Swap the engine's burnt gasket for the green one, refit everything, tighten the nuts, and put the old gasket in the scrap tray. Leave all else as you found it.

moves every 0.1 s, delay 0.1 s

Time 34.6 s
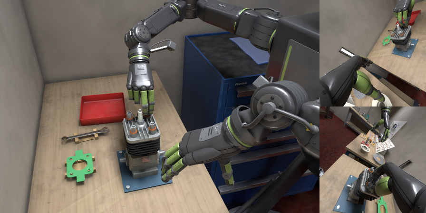C535 R489624424504598479518479404004t517536624i524555625m506557625r490542556l478542551e525574516 L520607346500600500596500472096t515512623i521394624m504394625r487393622l472396602e597568286

R498498498504446504500
R499498498505446505500e469495442
R500498497505446506500
R501498497503445508500e483489449
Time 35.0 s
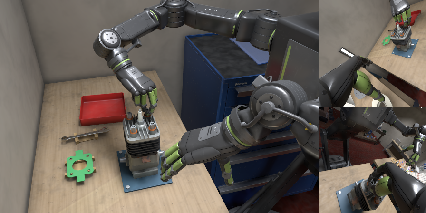C535 R489624423510599491583486446004t517536624i524555625m506557625r490543556l478542551e510573494 L519607346501600500596500472096t515512623i521394624m504394625r487393622l472396602e597568286

R502498498502446508500t496510497m500490495
R502498499501456506500e494491470
R501498499501468504500e497490479
R501498499501482503500
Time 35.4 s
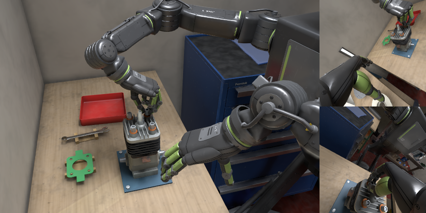C535 R489624423504600498599497512005t516535624i524555625m506556625r490543556l478542551e505569477 L519607346501600500596500472096t515512623i521394624m504394625r487393622l472396602e598568286

R501498499501493502500t496512496
hold
hold
R501498499500501500500t498507498i499497499m500495498
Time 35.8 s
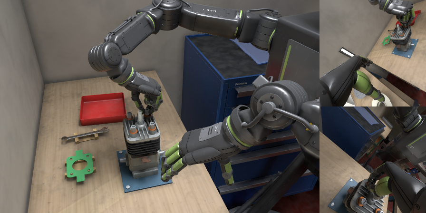C535 R489624423501600499594500534005t516535624i523554625m506556625r490543556l478542551e505568474 L519607346501600500596500472096t515512623i521394624m504394625r487393622l472396602e598568286

Rt500501500i500499500m500499500
R501498499501502500500t500498500i500502500m500502500
R501498499501504500500t500496500i500504500m500504500
R501499499501512499500t500496500i500504500
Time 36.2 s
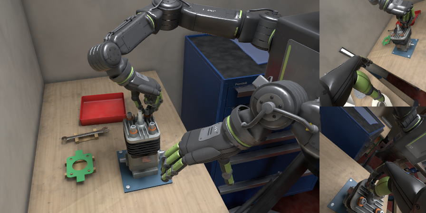C535 R489624423501600499595499532007t516534625i524555625m506557626r490543556l478542551e505568474 L519607346501600500596500472096t515512623i521394624m504394625r487393622l472396602e598568286

R500499500501524498500m500503500e501502508
R500499502500538495500t500499500
R500499503499549493500e508505533
R500500503498553493500
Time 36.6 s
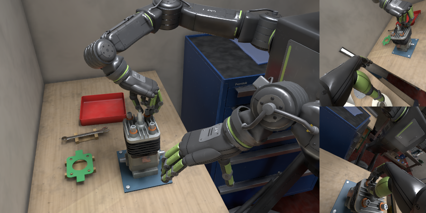C535 R489624422505600498600495497015t516530625i524559625m506561625r490543556l478542551e506569479 L519607345500600500596500472096t515512623i521394624m504394625r487393622l472396602e598568286

R501500503497554494500
R502499502495555495500e527506556
R502499502495555496500i500502500m500501500r500499501l500499501
R503499502495553498500r500498504
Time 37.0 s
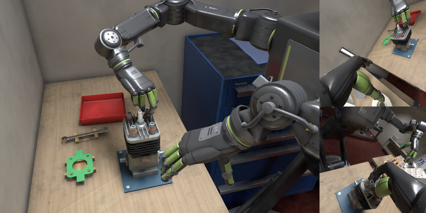C535 R489624423510599487565483426015t516530624i524559625m506561625r490543556l478542551e514572501 L519607346500600500596500472096t515512623i521394624m504394625r487393622l472396602e598568286

R504500501496551499500i500502500r500499504l501497503e538500543
R504499500498541500500e530495530
R504498498499530500500r500500502l501498502e519496517
R503499498499525500500t499501500i500501500r500500502l500501504e513495510
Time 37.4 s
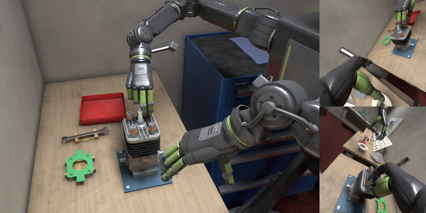C535 R489624424500597477498477403016t516530624i524561625m506562625r490541560l478539553e529572520 L520607346500600500596500472096t515512623i521394624m504394625r487393622l472396602e598568286

R502500499500523500500m500501500l500501504
R502499499500523500500r500500502e508501507
R503499499501524500500r500500502
R502498499501524500500r500500502l501500501e500505501
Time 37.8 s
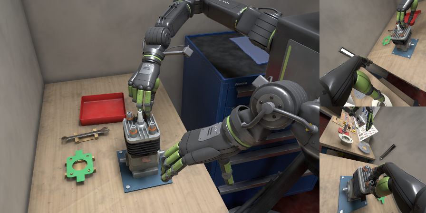C535 R489624424492597478464477410016t515531624i524562625m506562625r490541562l478540557e534571524 L519607346501600500596500472096t515512623i521394624m504394625r487393622l472396602e598568286

R501498499501524500500r500500502l501500501
R500499499501525499500
R500498499502529498500l500500501
R501498499502536497500r500499501
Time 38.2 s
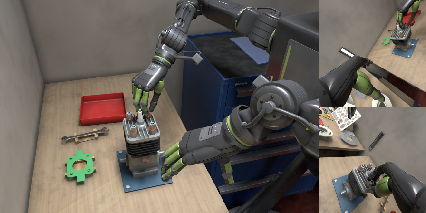C535 R490624423487598484434479428016t515531624i524562625m506563625r490541565l479540559e532572523 L519607346500600500596500472096t515512623i521394624m504394625r487393622l472396602e598568286

R501498498502541497500
R500498497502547496500r500499501e459482449
R499499498502552494500
R499498499501554493500e466486437
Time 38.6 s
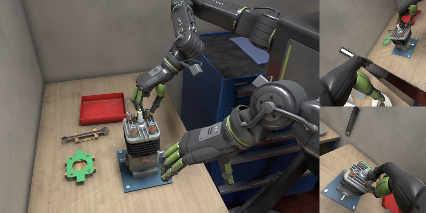C535 R490624423487599495403486479016t515531624i524562625m506563625r490540566l478539559e519567508 L519607346501600500596500472096t515512623i521394624m504394625r487393622l472396602e597568286

R500499500499555492500e476487443
R500499500498555493500e486477448
R501499501497553494500e495469455
R501498502497544496500e499476468
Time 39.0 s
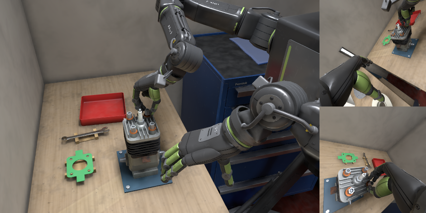C535 R489625423496600500412496548016t515531625i524562625m506563625r490540566l478539559e509560483 L519607345501600500596499472096t515512623i521394624m504394625r487393622l472396602e598568286

R501498501498532497500e500487480
R501499501499517498500
hold
hold
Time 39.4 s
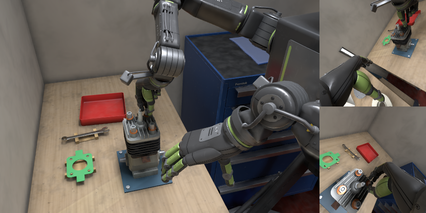C535 R490624423501600497455503589016t515531625i524562625m506563625r490540566l478539559e509553474 L520607345501600500596500472096t515512623i521394624m504394625r487393622l472396602e598568286

hold
R500499501500499500500t500506500i500495500m500495500
hold
R501499500500498500500i500495500m500495500
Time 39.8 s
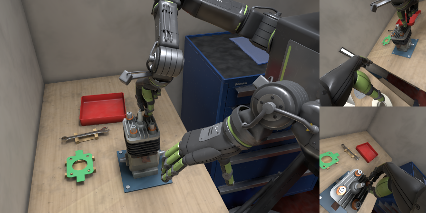C535 R490624423501600497455503589016t515531625i524562625m506563625r490540566l478539559e509553474 L519607346500600500596500472096t515512623i521394624m504394625r487393622l472396602e598568286

R501499500500496501500t500500499i500495500m500495500
R501499501501487501500i500495500m500499500
R501499501502476502500i500495500e503495509
R501499500503462503500t500504499i499499499m500498499
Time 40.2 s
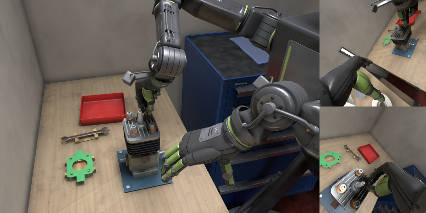C535 R490624423501600498446502584008t515533625i524555626m506557626r490540566l478539559e509552475 L519607345500600500596500472096t515512623i521394624m504394625r487393622l472396602e598568286

R502499500503450505500t500509498i499498499m500495498r500500499l501500499e510495529
R503500501503446507500t501514496i499497498m500494497r500500497l501500497
R504500502502445507500t501515495i499495498m500494497
R503500502500444507500t500515495i498494498m499493497r500500497e525527568
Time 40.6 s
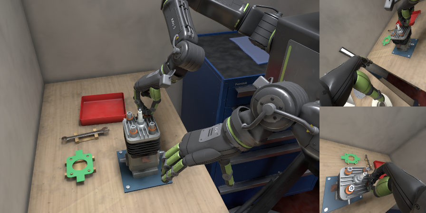C535 R490624422493600501405493531006t516534624i524554625m506556625r490540565l479540558e513551487 L520607345501600500596500472096t515512623i521394624m504394625r487393622l472396602e598568286

R502499503498445507500r500500497l501500498
R501499503498453506500t499513496m499492496l500500498
R500500503498460505500i499493497r500500497l500500498
R500500502497463503500t498512496r500501497l500500498
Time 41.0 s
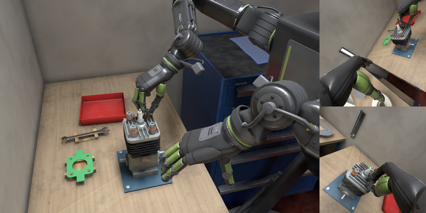C535 R490624423486599491413483454004t517536624i523555626m506557626r490540561l479540555e525562514 L520607346500600500596500472096t515512623i521394624m504394625r487393622l472396602e598568286

R499500502497469502500e519507518
R499500502498476501500i499496498m500491496r500501497l500501498
R499500501499479501500
R498499501499479500500e501505502
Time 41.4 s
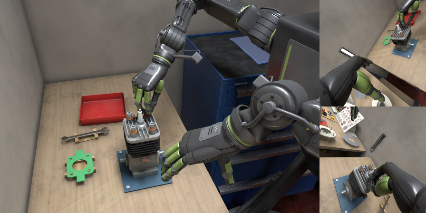C535 R490624423488598482444478420003t516537624i524552624m505557626r490541558l479540553e533566522 L519607346500600500596500472096t515512623i521394624m504394625r487393622l472396602e597568286

R498499501498478500500t497512496i499497499r500501499l500501499
R497500501499477500500e495510498
R497499500500476500500
R497499500500475500500r499502499l500501499e487513491
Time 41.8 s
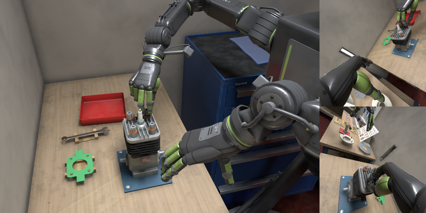C535 R490624424493597478473477406003t516537624i524553624m506557626r490541557l478541552e533569523 L520607346501600500596500472096t515512623i521394624m504394625r487393622l472396602e597568286

R497499500499474500500
R497499500500466500500e476510478
R497499499502454501500t496511496i499497499m500490495
R497499497504447501500
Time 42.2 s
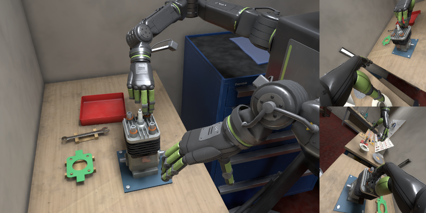C535 R489624424502598479515478404003t517537624i524553625m506558626r489543556l478542551e526573517 L520607346500600500596500472096t515512623i521394624m504394625r487393622l472396602e597568286

R498498496505445502500
R499498496504445504500e467494440
R500498496504444506500e475492442
R502498497503444507500t495510496e482489447
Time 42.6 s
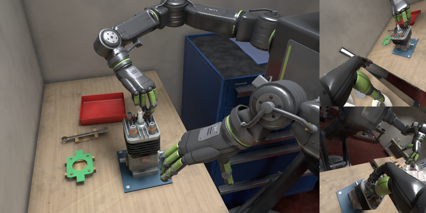C535 R489624424510599491582486444003t516537624i524554625m506558626r489543556l478542551e510573494 L519607346501600500596499472096t515512623i521394624m504394625r487393622l472396602e597568286

R502498497502445507500
R502498498501452506500e493491466
R502498498500463505500e497488477
R502498499499477503500e499487486
